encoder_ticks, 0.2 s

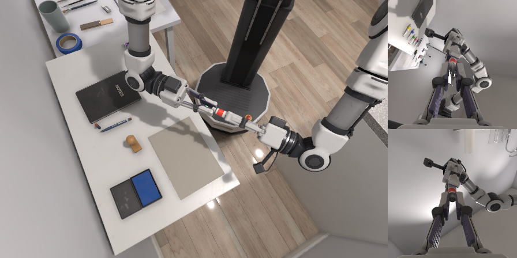R joints 105 10 85 89 -89 23, 613 -114 239, 17 98 3, -98 17 7, 11. L joints 100 -9 61 88 -90 -25, 624 -50 242, -18 -98 -6, 44 -13 89, 11. Torso joints 800. Camera 875 -103 753, -35 -6 -94, -29 96 5
3245,2167,3016,3066,1034,2313,11,3181,1949,2743,3045,1029,1765,11,800

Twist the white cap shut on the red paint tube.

3243,2167,3020,3073,1030,2628,8,3180,1949,2747,3047,1028,1522,10,800
